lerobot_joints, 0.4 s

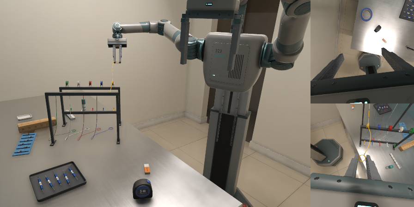R joints 69 134 -79 89 -39 82 -84, 161 -734 358, 47 38 -80, 59 -80 -3, 25. L joints 124 7 -116 51 -51 97 -141, 710 76 513, 0 0 -100, 0 -100 0, 128. Torso joints 814. Base. Camera 1335 289 617, -80 -49 -34, -53 85 3
{"right_j1.pos": 69.3, "right_j2.pos": 133.7, "right_j3.pos": -79.1, "right_j4.pos": 88.9, "right_j5.pos": -38.8, "right_j6.pos": 82.3, "right_j7.pos": -83.7, "right_grip.pos": 19, "left_j1.pos": 124.5, "left_j2.pos": 7.4, "left_j3.pos": -115.6, "left_j4.pos": 51.3, "left_j5.pos": -51.3, "left_j6.pos": 97.1, "left_j7.pos": -141.4, "left_grip.pos": 100, "t1.pos": 814.4, "forward.pos": 0.0, "left.pos": 0.0, "turn_left.pos": 0.0}

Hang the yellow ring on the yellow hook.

{"right_j1.pos": 74.0, "right_j2.pos": 132.5, "right_j3.pos": -88.4, "right_j4.pos": 89.2, "right_j5.pos": -41.0, "right_j6.pos": 77.4, "right_j7.pos": -87.5, "right_grip.pos": 15, "left_j1.pos": 124.4, "left_j2.pos": 7.4, "left_j3.pos": -115.6, "left_j4.pos": 51.3, "left_j5.pos": -51.3, "left_j6.pos": 97.1, "left_j7.pos": -141.4, "left_grip.pos": 100, "t1.pos": 814.4, "forward.pos": -0.1, "left.pos": -0.1, "turn_left.pos": 0.0}
